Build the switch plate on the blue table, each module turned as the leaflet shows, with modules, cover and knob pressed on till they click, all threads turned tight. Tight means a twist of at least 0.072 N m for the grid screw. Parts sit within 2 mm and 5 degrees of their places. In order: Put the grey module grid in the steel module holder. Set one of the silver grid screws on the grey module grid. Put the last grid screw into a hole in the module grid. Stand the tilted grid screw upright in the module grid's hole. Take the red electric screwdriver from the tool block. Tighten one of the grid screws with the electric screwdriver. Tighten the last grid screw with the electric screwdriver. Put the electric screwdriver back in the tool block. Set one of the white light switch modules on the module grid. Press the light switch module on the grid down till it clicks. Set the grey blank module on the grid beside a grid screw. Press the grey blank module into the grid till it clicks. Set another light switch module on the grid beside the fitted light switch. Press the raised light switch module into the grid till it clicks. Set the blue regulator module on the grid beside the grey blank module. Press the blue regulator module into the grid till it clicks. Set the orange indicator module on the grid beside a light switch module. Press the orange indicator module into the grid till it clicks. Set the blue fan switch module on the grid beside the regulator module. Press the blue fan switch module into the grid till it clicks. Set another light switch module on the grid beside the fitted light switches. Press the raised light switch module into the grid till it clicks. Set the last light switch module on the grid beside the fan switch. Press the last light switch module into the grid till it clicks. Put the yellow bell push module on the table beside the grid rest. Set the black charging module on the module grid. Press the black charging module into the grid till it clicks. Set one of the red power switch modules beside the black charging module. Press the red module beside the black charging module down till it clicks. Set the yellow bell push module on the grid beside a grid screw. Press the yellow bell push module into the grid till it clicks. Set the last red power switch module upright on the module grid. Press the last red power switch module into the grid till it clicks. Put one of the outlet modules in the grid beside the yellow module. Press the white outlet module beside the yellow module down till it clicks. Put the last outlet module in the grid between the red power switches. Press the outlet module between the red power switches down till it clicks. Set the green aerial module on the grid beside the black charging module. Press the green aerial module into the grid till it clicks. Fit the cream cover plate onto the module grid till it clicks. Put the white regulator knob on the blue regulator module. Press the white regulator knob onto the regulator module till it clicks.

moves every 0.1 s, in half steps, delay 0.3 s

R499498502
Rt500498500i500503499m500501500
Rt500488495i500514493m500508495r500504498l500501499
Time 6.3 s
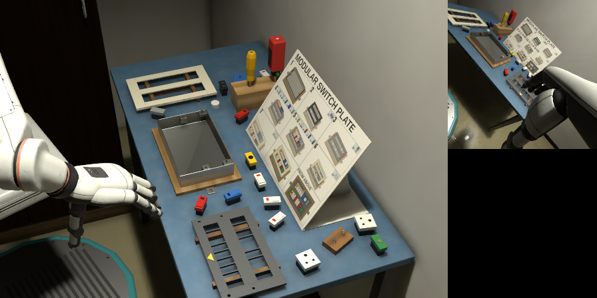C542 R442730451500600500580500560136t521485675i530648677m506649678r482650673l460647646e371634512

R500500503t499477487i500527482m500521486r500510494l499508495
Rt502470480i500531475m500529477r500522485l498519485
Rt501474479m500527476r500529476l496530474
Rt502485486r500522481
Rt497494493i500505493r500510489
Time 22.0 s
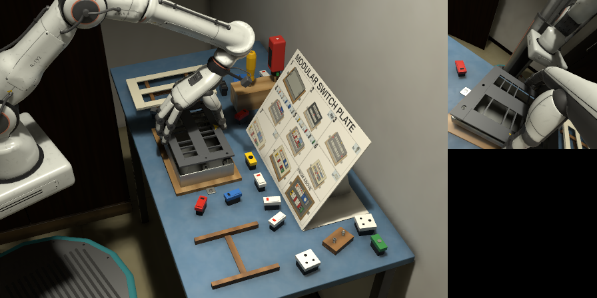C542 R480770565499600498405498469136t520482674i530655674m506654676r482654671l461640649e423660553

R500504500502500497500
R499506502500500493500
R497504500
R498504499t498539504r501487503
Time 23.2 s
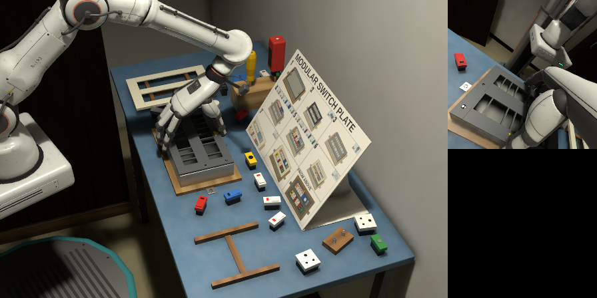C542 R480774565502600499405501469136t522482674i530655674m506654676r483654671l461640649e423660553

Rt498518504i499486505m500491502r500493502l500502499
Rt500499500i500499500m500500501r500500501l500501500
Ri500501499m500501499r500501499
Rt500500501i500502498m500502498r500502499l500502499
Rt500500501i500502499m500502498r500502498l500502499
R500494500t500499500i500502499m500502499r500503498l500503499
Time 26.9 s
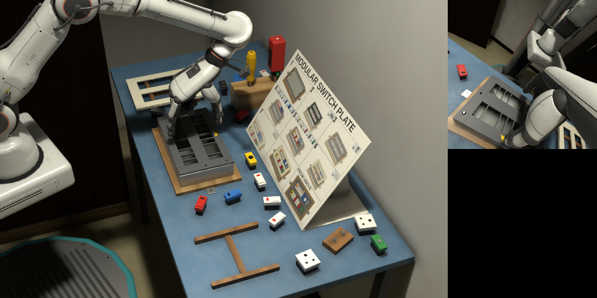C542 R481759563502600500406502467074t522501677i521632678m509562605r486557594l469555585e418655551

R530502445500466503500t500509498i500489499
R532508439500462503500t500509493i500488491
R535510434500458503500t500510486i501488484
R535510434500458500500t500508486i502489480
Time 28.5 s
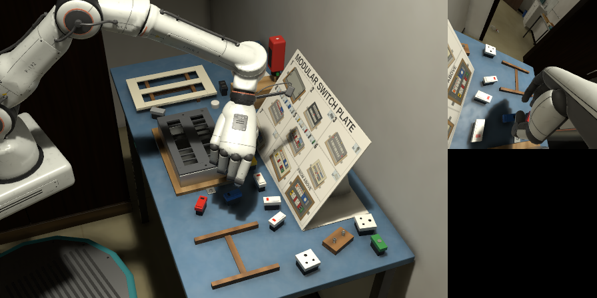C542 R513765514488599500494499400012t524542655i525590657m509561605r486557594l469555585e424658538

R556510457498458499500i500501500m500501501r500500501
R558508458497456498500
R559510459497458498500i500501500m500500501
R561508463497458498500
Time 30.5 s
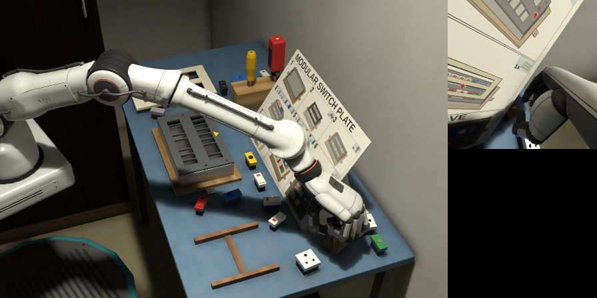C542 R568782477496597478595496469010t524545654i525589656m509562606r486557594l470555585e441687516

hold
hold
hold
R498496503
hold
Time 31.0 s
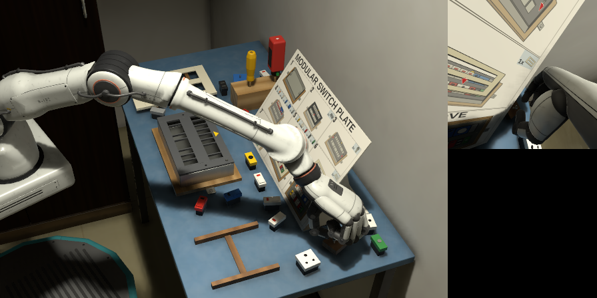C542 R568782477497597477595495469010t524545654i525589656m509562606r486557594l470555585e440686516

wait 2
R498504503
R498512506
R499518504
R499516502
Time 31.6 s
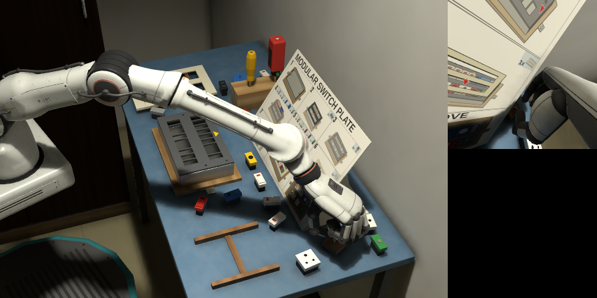C542 R568782478497597477595495469010t524545654i525589656m509562606r486557594l470555585e440686517

R497510500
R497504500
hold
hold
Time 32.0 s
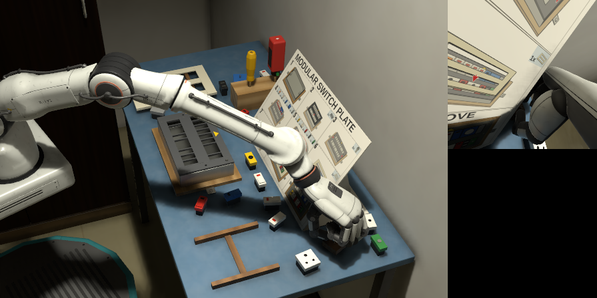C542 R568786478497597477595496469010t524545654i525589656m509562606r486557594l470555585e441688517

hold
Rt500505500i500495500
R497498500
hold
Rt500502500i501495500
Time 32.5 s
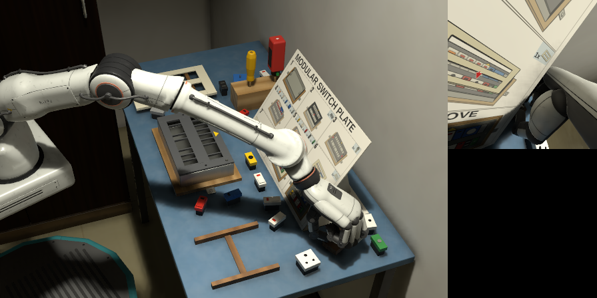C542 R568787478497597477595495469008t524545654i525588656m509562606r486557594l470555585e441688517

Rt500502500i501495500
hold
Rt500503500i500495500
Rt500503500i500495500
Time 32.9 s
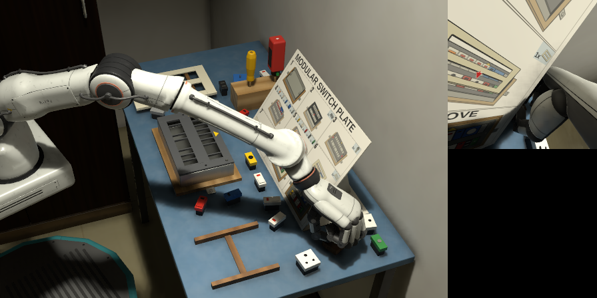C542 R568787478497597477595495469000t525550654i526582657m509562605r486557594l470555585e441688517

Rt500504500i500495500
Rt500501499i500499499m500500499r500500499l500500499
Rt500502498i500498498m500500496r500500496l500500496
Rm500499495l501500496
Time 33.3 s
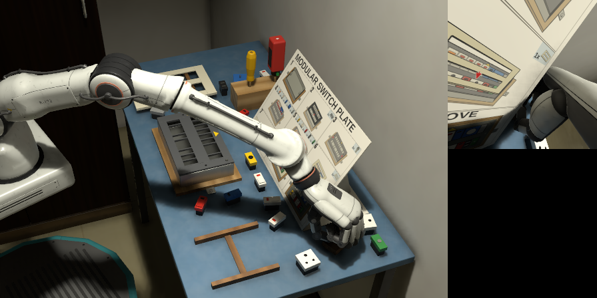C542 R568787478497597477595495469000t524552655i526579657m509562605r486557594l470555585e441688517

Rt501504499i501496499m500500495r500500496l501501496
Rt500503500i500497500m500500495r500500496l501501497
Rr500501496l500501497
Rm500501497
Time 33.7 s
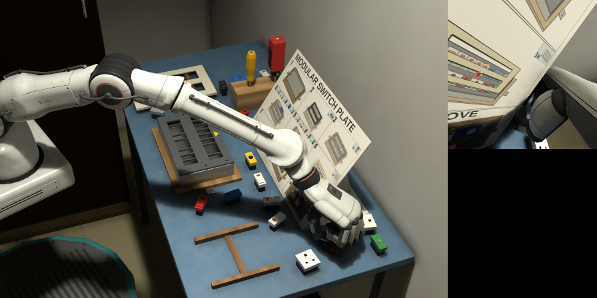C542 R568787478497597477595495469000t524552654i526578656m509561601r486557590l470556581e441688517

Rr499502498
hold
hold
R497484500t501504498i501497498
R492468501m500500499r500501499l500501499
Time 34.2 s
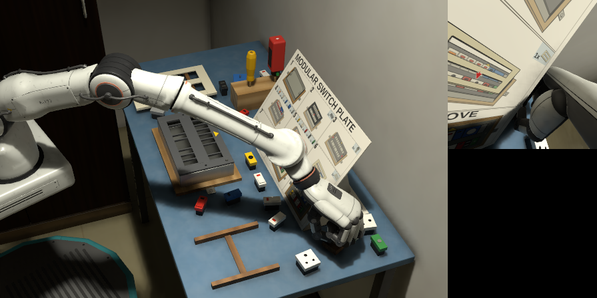C542 R568787478497597477595495469000t524552655i526578657m509563596r486558586l470557578e441688517

R470448508t501503498
R444442516i500498499
R422450522t501502499m500500501l501499500
R408470527r500500501
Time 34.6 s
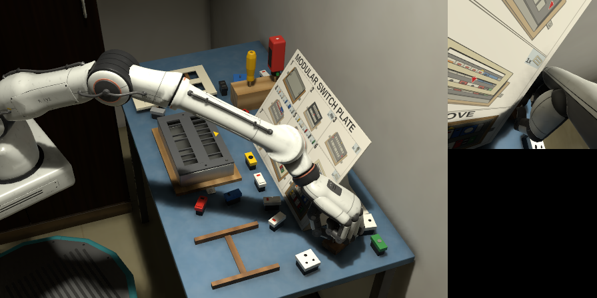C542 R566781479497597477595495469000t524553655i526578657m509563596r486559585l469558577e439682517

R398478532l501499501
R387478537
R381478545t500503499i500497499
R381480555m500500499r500500499l500501499
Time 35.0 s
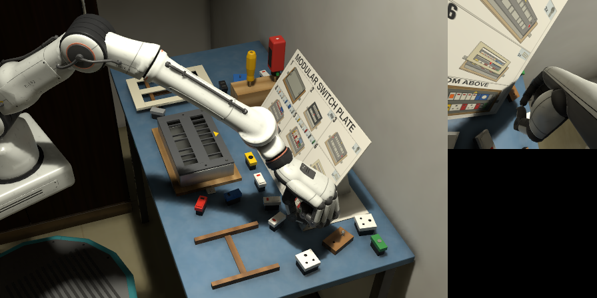C542 R547773485499597477595494469000t525552654i526578657m509563596r486559586l470557577e425661521

R390480563i501496498r500500498
R395482572m500500498
R402480584501500506500l501500499
R410480593
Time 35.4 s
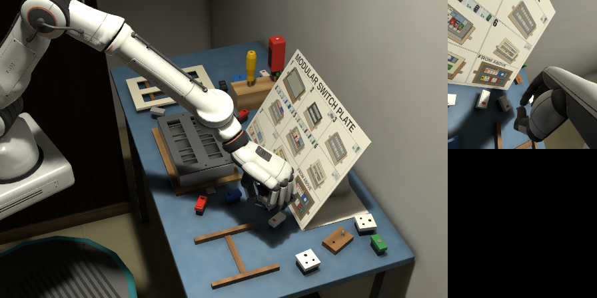C542 R523768496500597477595493470000t524552654i526578657m509563596r486559585l469558577e407645527

R417482600
R422484604
R428494603
R436512595
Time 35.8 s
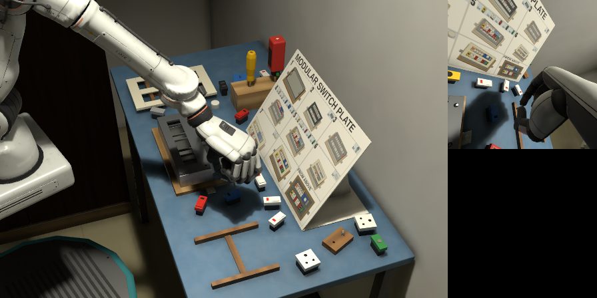C542 R503764515499597477595494470000t524552655i526578657m509563594r486559584l469558576e391636534

R449530574
R473540540502498504500
R491534513
R498518503i500497499
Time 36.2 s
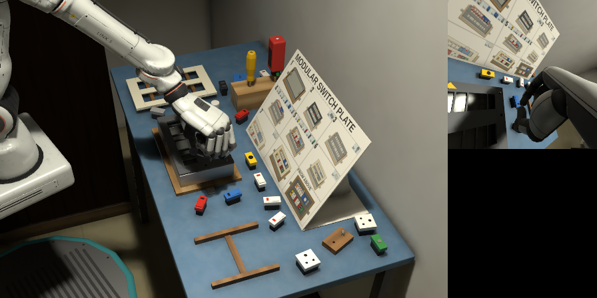C542 R489765535499597476595494470000t524552655i526578657m509563594r486559584l469558576e383634538

hold
Ri500498499m500500501
Rr500500501l501500501
Rm500500502
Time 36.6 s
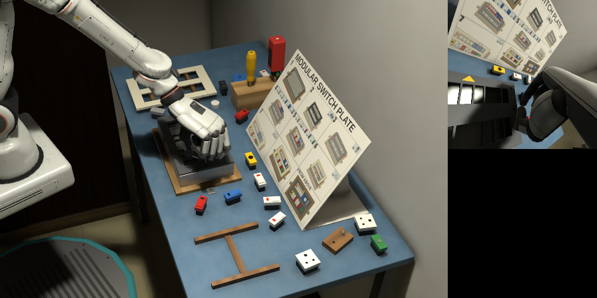C542 R488770537497597477595496470000t524552655i526578657m509563594r486559584l469558576e385635539

hold
R501498498
hold
hold
hold
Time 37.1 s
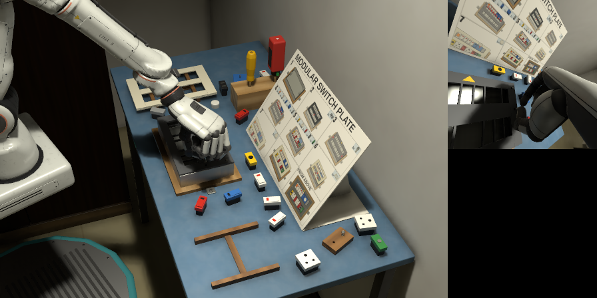C542 R488770537497597477595496470000t524552654i526579657m509562596r486559585l470558577e385635539

R498502503500500497500
R496502505499500494500
R496504502
R497504500
R498504499
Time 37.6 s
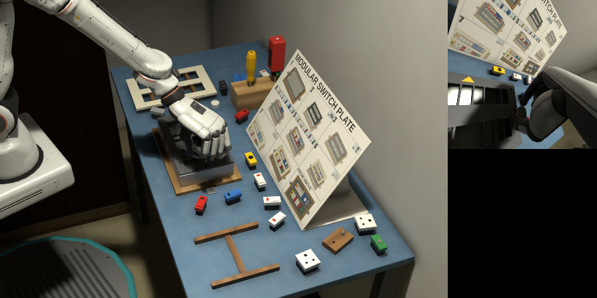C542 R488770537498597477595495470000t524553654i526579657m509562596r486559585l470558577e385635539

R500504497
R500506497
R500506497
hold
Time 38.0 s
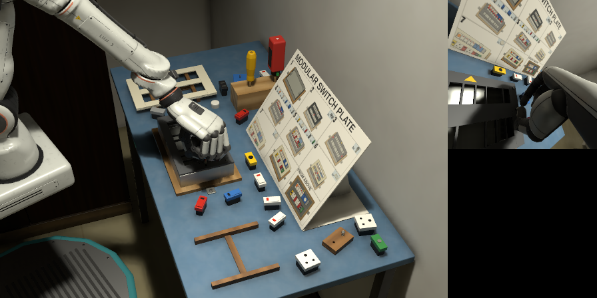C542 R488771537500597477595493470000t524553654i526579657m509562596r486559585l470558577e386635540

R500502497
hold
hold
hold
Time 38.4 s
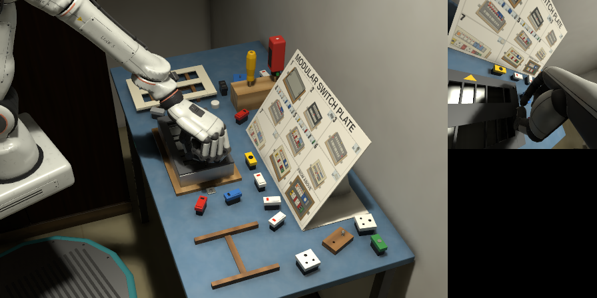C542 R488772537499597477595494471000t524553654i526579657m509562596r486559585l470558577e387635540

R499500502
R499504502
R497506500
R497508500
hold
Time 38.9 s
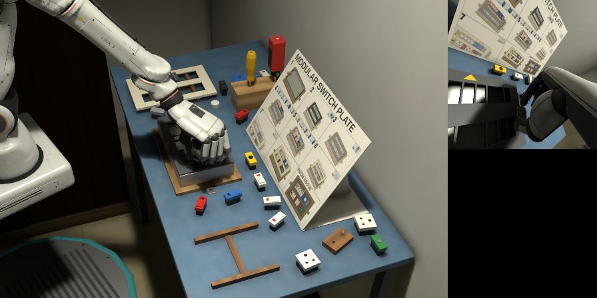C542 R488773537499597477595494470000t524553654i526579657m509562596r486559585l470558577e387635540

R500502500
hold
R498502499
hold
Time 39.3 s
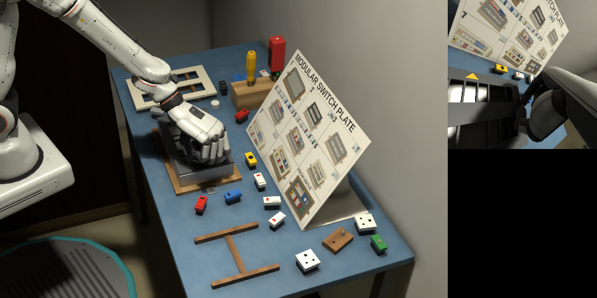C542 R488774537500597477595493470000t524553654i526579657m509562596r486559585l470558577e388636540

Rt501502500i501496498r500500501
hold
hold
R498496499t499500500i500502500m500500502r500499501l500499501
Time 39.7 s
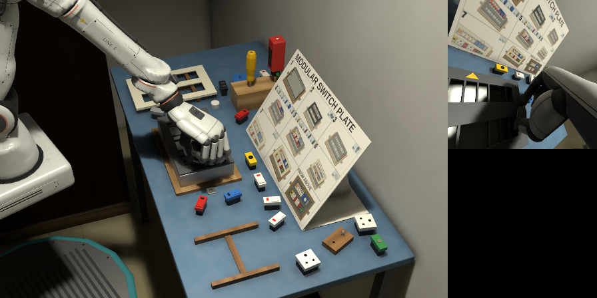C542 R488774537499597477595494470000t524553654i526578657m509562596r486559585l470558577e388636540

Rt499499500i499504502
R500496500t499497500i499505501m500500501r500500501l500500501
R500496500t500497500i499504501
R500488500t500494500i499506500m500500502r500500502l501500502
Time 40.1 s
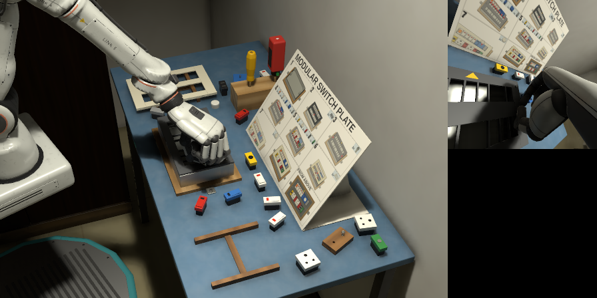C542 R488774537499597477595494471000t524554654i527578656m509562598r486558586l469557578e388636540

R498478499t500492500i499509500m499500503r500500503l501499503
R498470499t500494500l501498504
R498468499m499500503r499500503l500499503
R500464500m500500503r499500503l500500503
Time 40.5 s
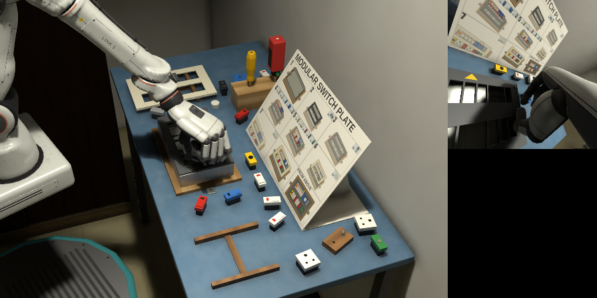C542 R488772537500597477595493470005t524548654i525585657m509562599r486558589l470556580e386635540

R506456495m500500503
R530446475503502500500m500500503r500499502
R560440452508502499500
R581448436514500498500m500500502r500499501
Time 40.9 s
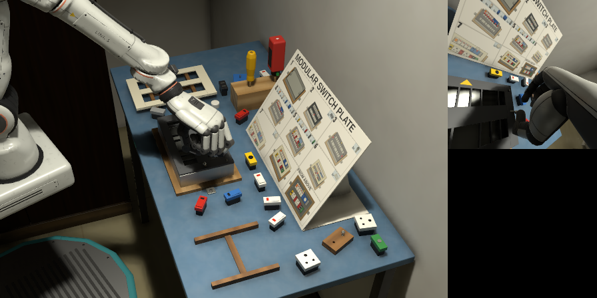C542 R489764537500597477595493471010t524544654i525589657m509562603r486558592l470556584e381633538

R592458428515500496500
R597466425514500495500
R597474425513500492500
R598486423513500492500
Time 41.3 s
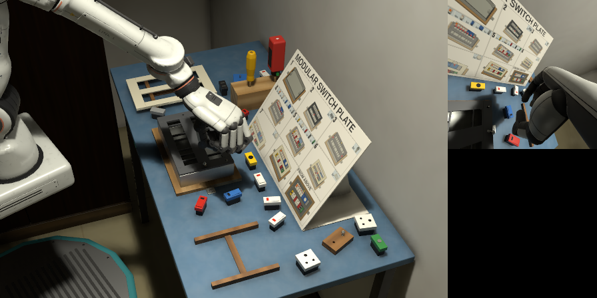C542 R505753525501599486595495469010t524544654i525590657m509562605r486557593l470556584e385634534

R600498420515502493500
R599514421515502493500
R598528423513500492500
R593542427511500491500
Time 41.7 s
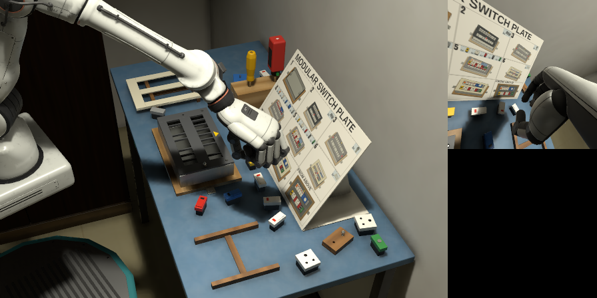C542 R527750509503600497595496469010t524544654i525590657m509562605r486557593l469556584e400641528

R589552429511502491500
R585560431513502492500
R585564433514502491500
R579562439511502491500
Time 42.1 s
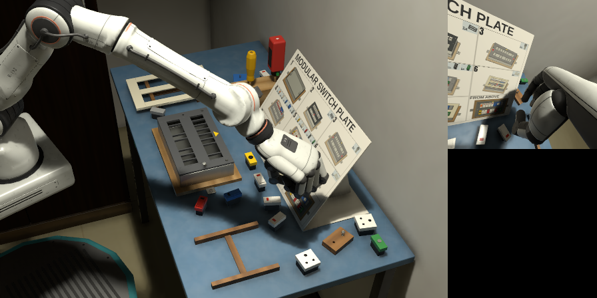C542 R548758493505600507595497468010t524544654i525590657m509562605r486557593l469556584e419655518

R572558446509502491500
R554546463509502491500
R536536477
R527528510502502494500
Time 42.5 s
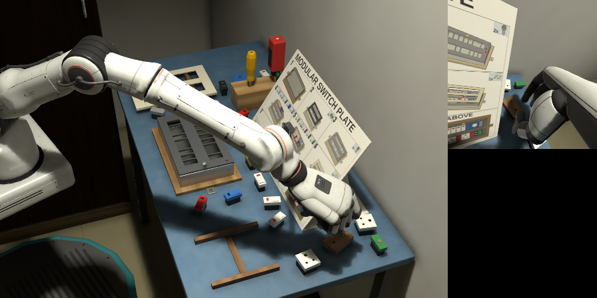C542 R566771480508598516595497468010t524544654i525590657m509562605r486557593l469556584e434678508

R524526542
R517526545
R508524526
R501514508
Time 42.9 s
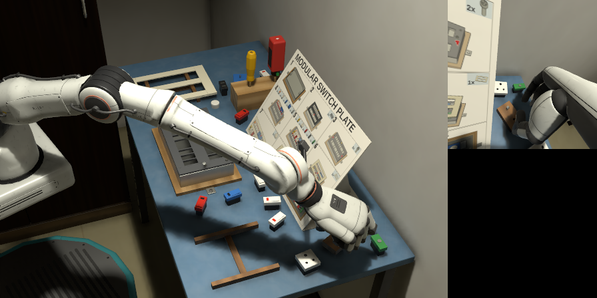C542 R574778481511598519594496467010t524545654i525590657m509562605r486557593l469556584e439690506

R499504504
hold
hold
hold
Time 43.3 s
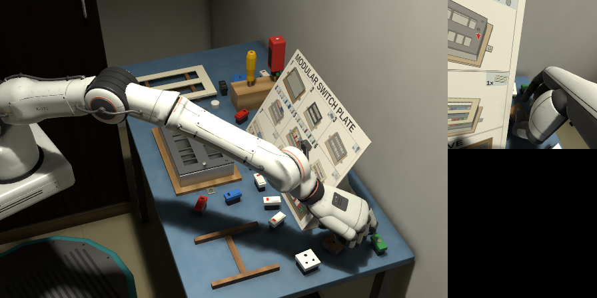C542 R575782484511598518594495467010t524544654i525590657m509562605r486557593l470556584e440691508

hold
R496496502
hold
R496496502
hold
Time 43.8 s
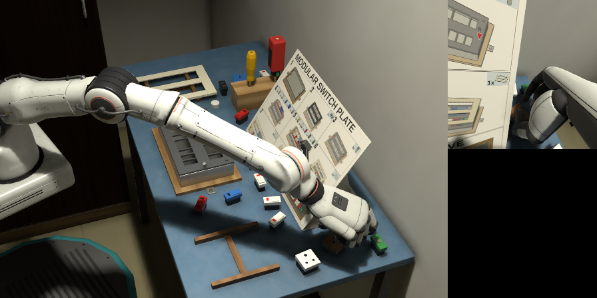C542 R575782485511598518594495467010t524544654i525590657m509562605r486557593l470556584e440691508

hold
R497504500
R496512502
R496518502
R497516500
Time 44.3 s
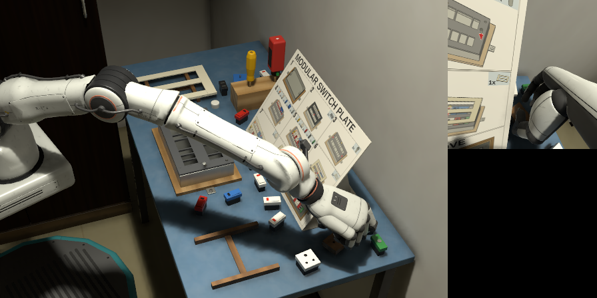C542 R575782485511598518594495467010t524544654i525590657m509562605r486557593l470556584e440691508

R498512499
R498506499
hold
hold
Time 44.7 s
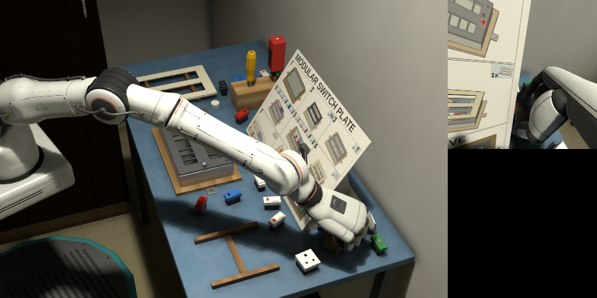C542 R575786485511598518594495467010t524544654i525590657m509562605r486557593l470556584e441693508

hold
Rt500505500i500495500
hold
Ri500495500
Rt500502500i501495500
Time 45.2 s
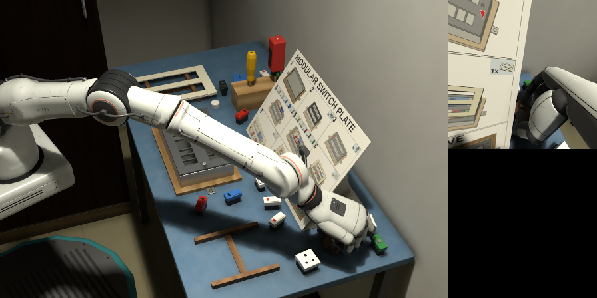C542 R575787485511598518594495467010t524545654i525590657m509562605r486557593l470556584e441693508

Rt500502500i501495500
Rt500502500i501495500
Rt500503500i500495500
Rt500504500i500495500
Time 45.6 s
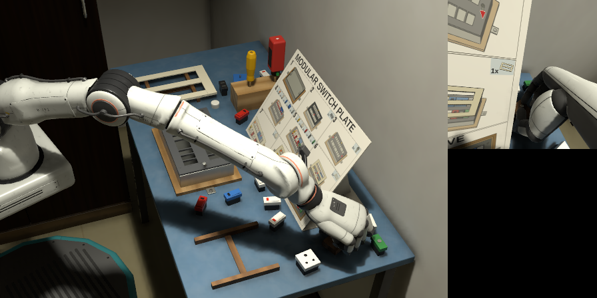C542 R575787485511598518594495467002t524550654i526583657m509562605r486557593l470556584e441693508

Rt500504500i500494500
Rt500500499i500498498m500500499
Rt501501498i501497497m500500496r500500496l501500497
Rm500500495
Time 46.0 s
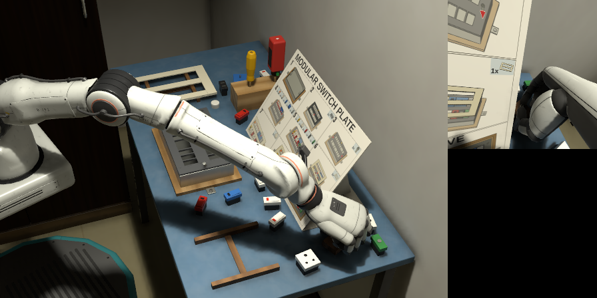C542 R575787485511598518594495467000t524552655i526579658m509562605r486557593l470556584e441693508

Rt501505499i501496499m500500495r500500496l501501496
Rm500500495r500500496l501501496
hold
Rt500503499m500500496r500501496l500501497
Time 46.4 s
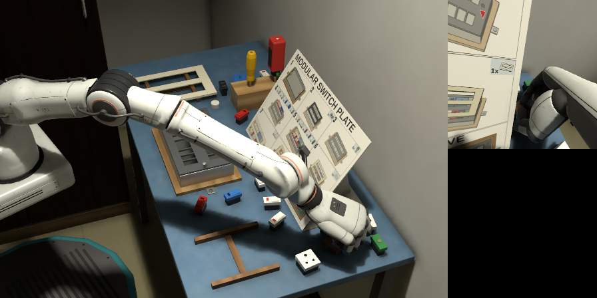C542 R575787485511598518594495467000t525552654i526578656m509562601r486557590l470556582e441693508

hold
hold
R497484500m500501499r500502498l500500499
R496466502
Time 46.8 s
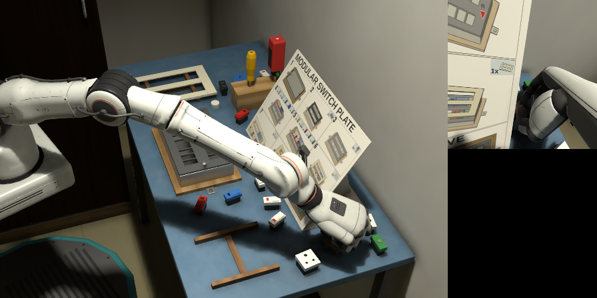C542 R575787485511598518594495467000t524553655i526578657m509562596r486558586l470557577e441693508

R496434502499500502500
R492410504
R486388509500500503500
R474378516503502507500
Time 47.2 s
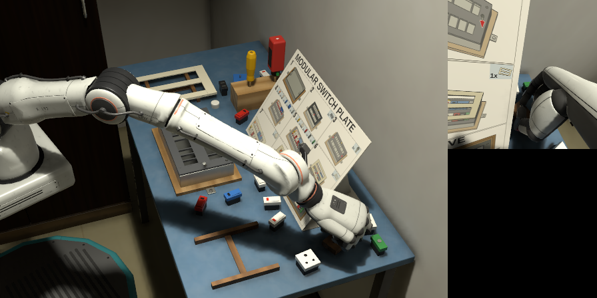C542 R575782485511598518594495466000t524552655i527578657m509563594r486559584l469557576e440689508

R460384525503502510500
R444394536503502512500
R425420549507504517500
R409444557508504523500
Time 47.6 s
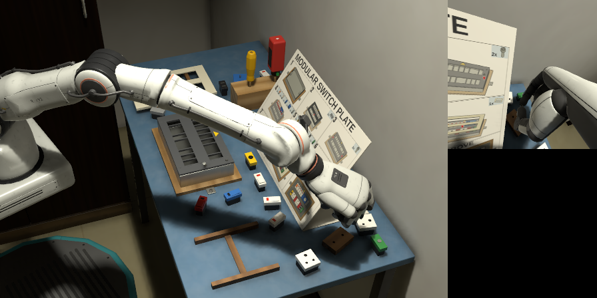C542 R571759488509598519594498465000t524552655i527578657m509563594r486560584l469557576e433675511

R401474564508504523500
R396494568510506524500
R396512568510506524500
R398520569508504523500
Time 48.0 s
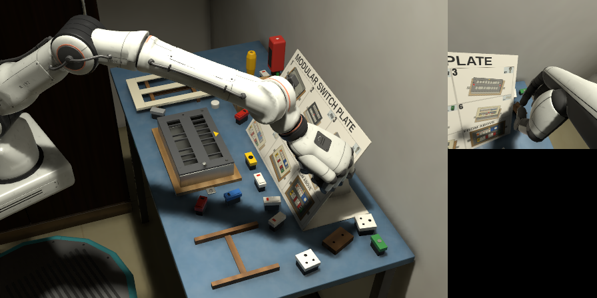C542 R554744499499597523592510462000t524552655i527578657m509563594r486560584l469557576e422658517

R400522573508504520500
R404522578505504516500
R406522582505504511500
R409522587503504507500
